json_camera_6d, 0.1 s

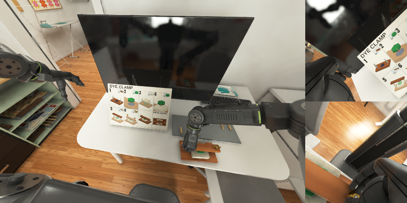R 200 236 553, 5 53 84, -23 83 -51, 13, tips 13 26 104, 18 51 105, 3 52 104, -10 53 103, -23 54 92. L -335 -44 434, 0 70 72, -17 71 -69, 81, tips 13 10 103, 18 -89 104, 3 -90 105, -11 -90 102, -24 -88 86. Base. Camera 664, 0 -70 -72
{"right": {"position": [0.200, 0.236, 0.553], "rotation": [0.972, 0.168, -0.165, -0.230, 0.829, -0.510], "gripper": 0.013, "thumb": [0.013, 0.026, 0.104], "index": [0.018, 0.051, 0.105], "middle": [0.003, 0.052, 0.104], "ring": [-0.010, 0.053, 0.103], "little": [-0.023, 0.054, 0.092]}, "left": {"position": [-0.335, -0.044, 0.434], "rotation": [0.985, 0.122, -0.121, -0.172, 0.706, -0.687], "gripper": 0.081, "thumb": [0.013, 0.010, 0.103], "index": [0.018, -0.089, 0.104], "middle": [0.003, -0.090, 0.105], "ring": [-0.011, -0.090, 0.102], "little": [-0.024, -0.088, 0.086]}, "base": [0.000, 0.000, 0.000]}

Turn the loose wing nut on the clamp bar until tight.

{"right": {"position": [0.196, 0.242, 0.551], "rotation": [0.608, 0.567, -0.555, -0.776, 0.574, -0.263], "gripper": 0.012, "thumb": [0.013, 0.027, 0.104], "index": [0.018, 0.051, 0.105], "middle": [0.003, 0.051, 0.105], "ring": [-0.010, 0.052, 0.102], "little": [-0.023, 0.054, 0.092]}, "left": {"position": [-0.334, -0.044, 0.434], "rotation": [0.985, 0.122, -0.121, -0.172, 0.706, -0.687], "gripper": 0.081, "thumb": [0.013, 0.010, 0.103], "index": [0.018, -0.089, 0.104], "middle": [0.003, -0.090, 0.105], "ring": [-0.011, -0.090, 0.102], "little": [-0.024, -0.088, 0.086]}, "base": [0.000, 0.000, 0.000]}
